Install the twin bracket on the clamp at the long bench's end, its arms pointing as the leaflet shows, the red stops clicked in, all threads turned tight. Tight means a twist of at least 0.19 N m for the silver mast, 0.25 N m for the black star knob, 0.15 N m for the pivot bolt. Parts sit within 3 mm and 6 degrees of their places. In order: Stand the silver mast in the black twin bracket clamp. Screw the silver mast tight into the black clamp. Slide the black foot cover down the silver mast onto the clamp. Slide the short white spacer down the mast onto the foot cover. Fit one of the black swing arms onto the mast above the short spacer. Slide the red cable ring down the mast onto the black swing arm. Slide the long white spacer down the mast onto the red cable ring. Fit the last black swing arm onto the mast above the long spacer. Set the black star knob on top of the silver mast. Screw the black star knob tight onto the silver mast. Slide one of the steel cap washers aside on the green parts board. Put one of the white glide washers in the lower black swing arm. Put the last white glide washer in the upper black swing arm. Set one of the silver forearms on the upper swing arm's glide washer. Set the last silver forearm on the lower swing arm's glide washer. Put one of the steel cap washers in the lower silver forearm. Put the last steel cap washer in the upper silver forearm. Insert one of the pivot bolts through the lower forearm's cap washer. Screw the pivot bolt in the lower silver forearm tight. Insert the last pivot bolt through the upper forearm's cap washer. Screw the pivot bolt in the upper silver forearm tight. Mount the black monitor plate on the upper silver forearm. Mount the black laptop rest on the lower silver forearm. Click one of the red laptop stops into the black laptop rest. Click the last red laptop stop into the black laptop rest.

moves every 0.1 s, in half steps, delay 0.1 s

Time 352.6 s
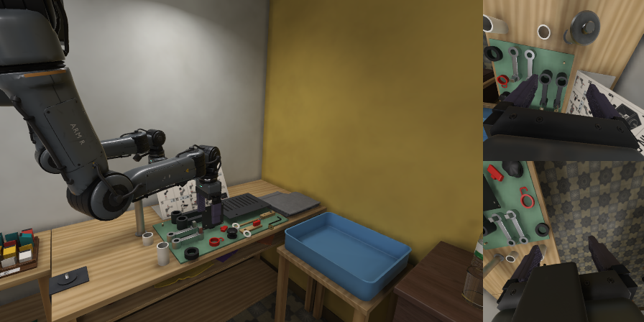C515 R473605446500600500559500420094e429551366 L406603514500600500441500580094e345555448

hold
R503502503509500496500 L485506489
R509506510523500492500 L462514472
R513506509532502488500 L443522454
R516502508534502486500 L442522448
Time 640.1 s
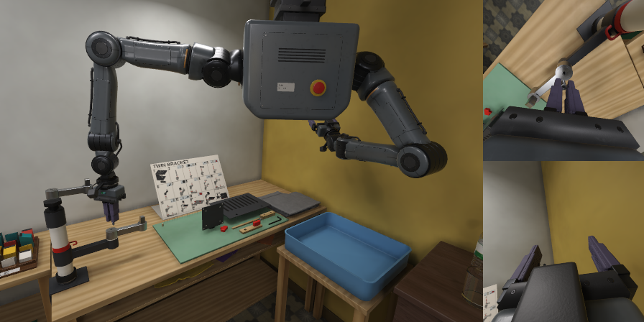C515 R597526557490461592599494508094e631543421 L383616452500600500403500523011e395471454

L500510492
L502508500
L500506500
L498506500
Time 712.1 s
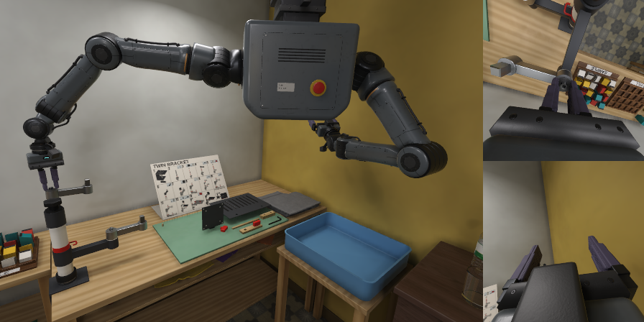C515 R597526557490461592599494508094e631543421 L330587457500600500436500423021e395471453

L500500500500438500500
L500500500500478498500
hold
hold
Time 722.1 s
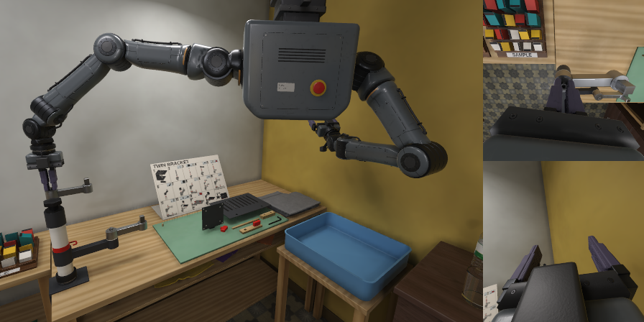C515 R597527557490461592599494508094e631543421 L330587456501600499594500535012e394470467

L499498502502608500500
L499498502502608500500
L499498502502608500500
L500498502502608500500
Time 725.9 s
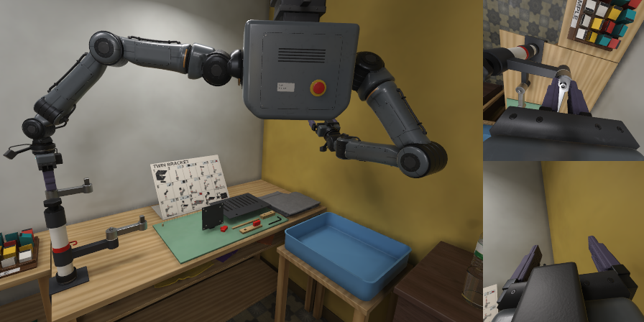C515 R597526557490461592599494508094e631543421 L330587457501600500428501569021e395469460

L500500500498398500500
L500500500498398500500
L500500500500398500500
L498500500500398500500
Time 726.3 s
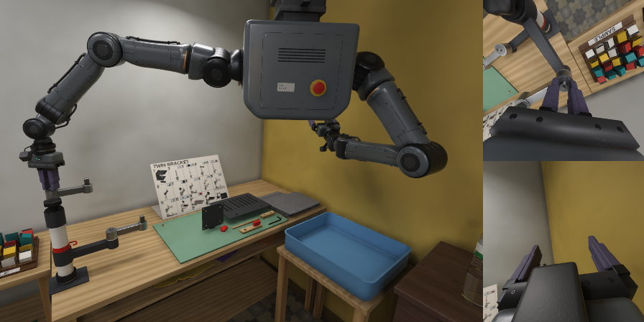C515 R597526557490461592599494508094e631543421 L330587457501600500400501498021e395470457

L498500500500396500500
L500500500500396500500
L500500500500398500479
L500500500498398499500
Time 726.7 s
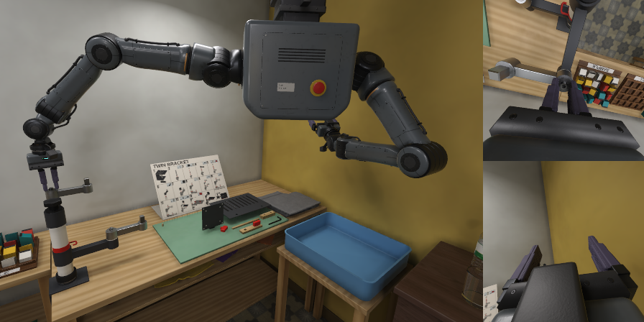C515 R597526557490461592599494508094e631543421 L330587457500600500431500428021e395471453

L500500500498404499500
L500500500500440500500
L500500500500484500500
L500500502500528500500
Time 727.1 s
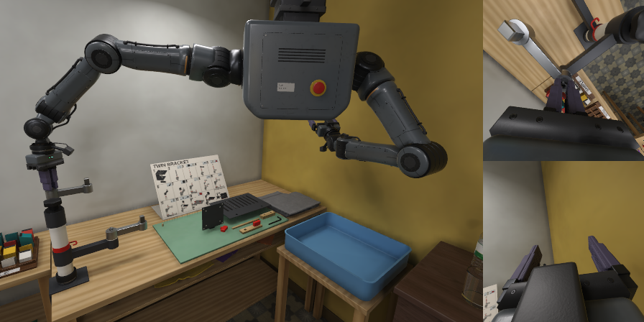C515 R597526557490461592599494508094e631543421 L330587456500600500480500402012e396473451

L500500502500556500500
L500500502502568500500
L500500502502568500500
L500500500500562500500
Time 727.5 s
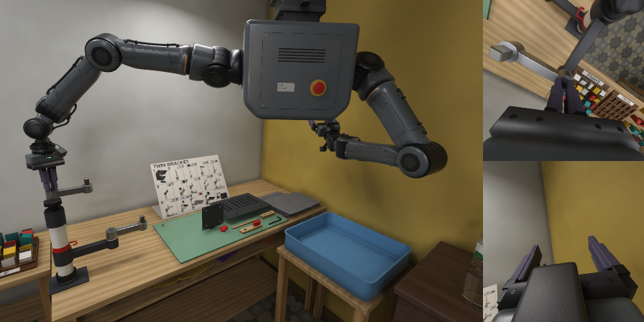C515 R597527557490461592599494508094e631543421 L330587457501600500438500422011e395472453

L500502500500556500500
L500502500502554500500
L500502500502554500500
L500502500500554500500
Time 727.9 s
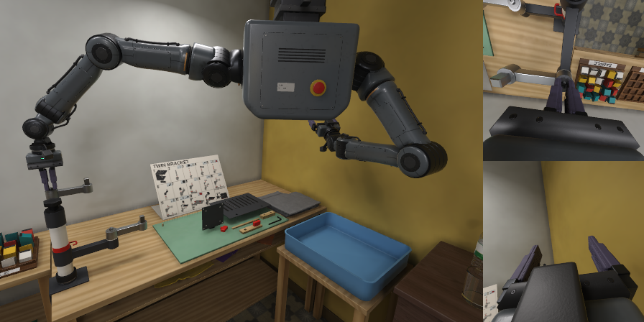C515 R597527557490461592599494508094e631543421 L330587457501600500412501453012e395471455

L500502500500552500500
L500502500500552500500
L500502500500552502500
L500502500500552502500
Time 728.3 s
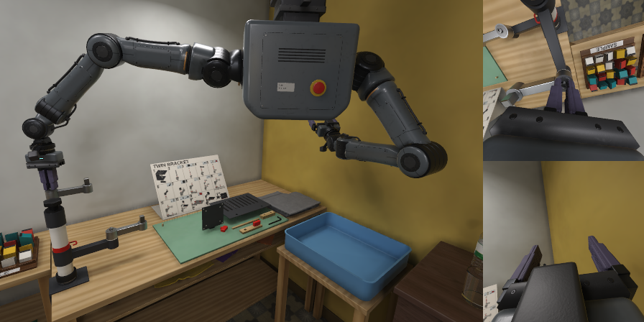C515 R597527557490461592599494508094e631543421 L330587457501600500400501491011e395470456

L500502500500550500500
L500502500500550500500
L500500500500552500500
L500502500500552500500
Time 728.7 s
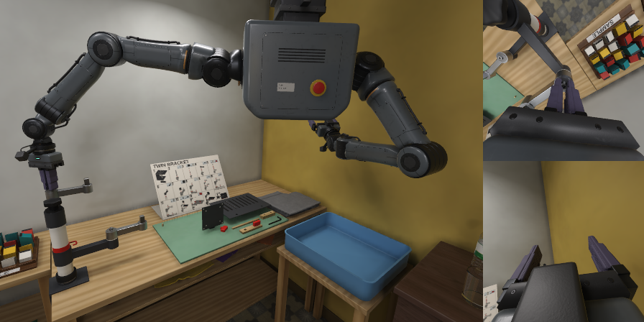C515 R597527557490461592599494508094e631543421 L330587457501600500403501524011e395469457

L500502500500552500500
L500502500502554500500
L500502500502550500500
L500502500500530500500
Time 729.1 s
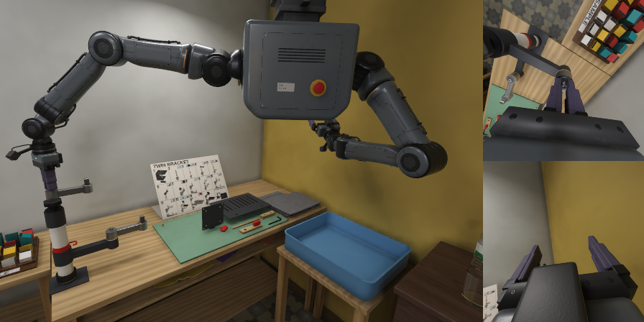C515 R597527557490461592599494508094e631543421 L330587456501600500422501563012e395469459

hold
L500502502500502500500
hold
L500502502500500500514
hold
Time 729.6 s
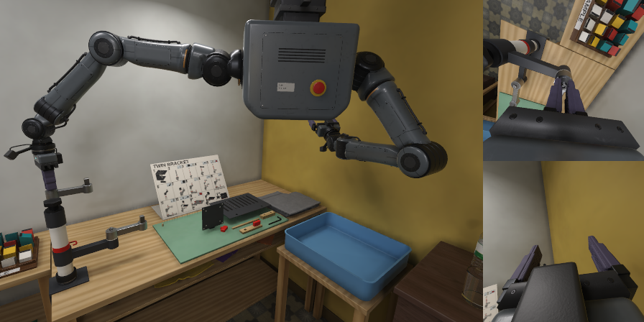C515 R597527557490461592599494508094e631543421 L330587456501600500425501567012e395469460

hold
hold
hold
hold
L500498498
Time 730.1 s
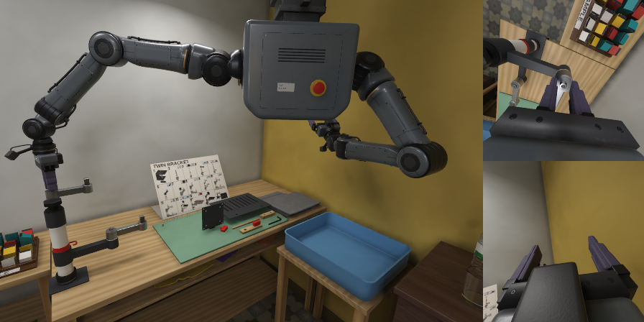C515 R597526557490461592599494508094e631543421 L330587457501600500426501567026e395469460

hold
hold
hold
L502476501
L511456503500502500500
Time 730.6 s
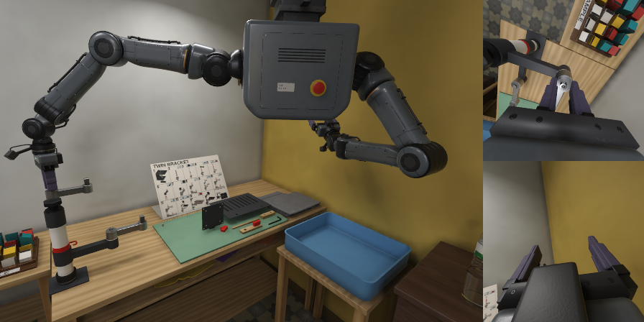C515 R597526557490461592599494508094e631543421 L330587457501600500425501567026e395469460

L537456509500514500500
L572472517500524500518e520424489
L594482522500530500500
L601486525500534500500
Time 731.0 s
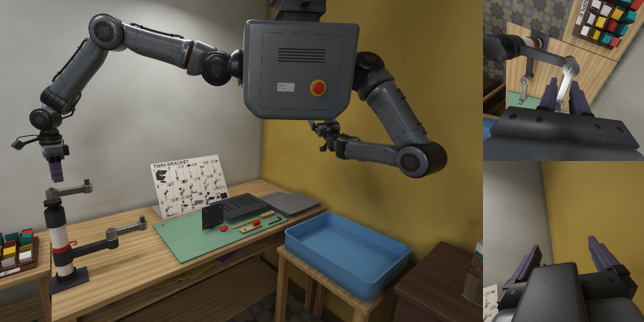C515 R597526557490461592599494508094e631543421 L341578459500600500434500575026e399451458

L603488526500534498500
L605490526501534498500
L605494526502534500500
L603502526500534500500
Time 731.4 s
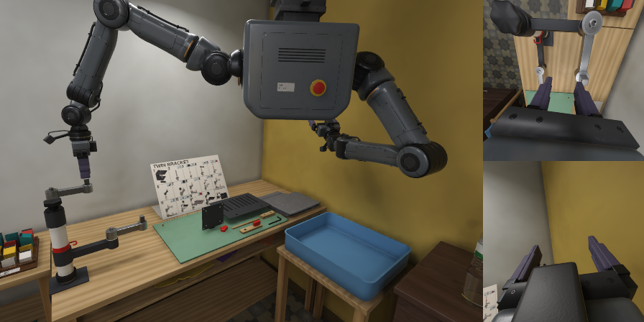C515 R597526557490461591599494508094e631543421 L361576464500600500453500588044e403441458

L594520522500532498500
L582538523500532498500
L577552528500532498500
L576556539500532500500
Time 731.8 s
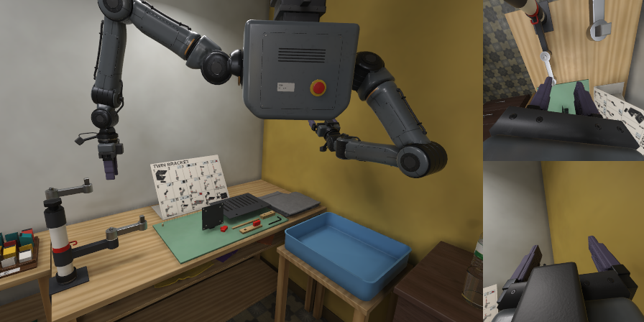C515 R597527557490461592599494508094e631543421 L382580469500600499477501597044e405438461

L578554543500532500500
L581550546500534500500
L582546550500534500500
L585544551500534500500
